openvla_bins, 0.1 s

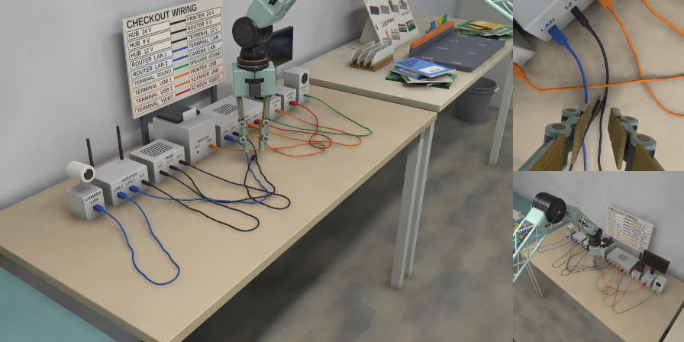R -7 -82 1672, 1 88 47, 100 -5 8, 31. Base. Camera 1567, -1 -88 -47

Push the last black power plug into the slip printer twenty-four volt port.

128 133 131 128 126 127 45 128 128 128
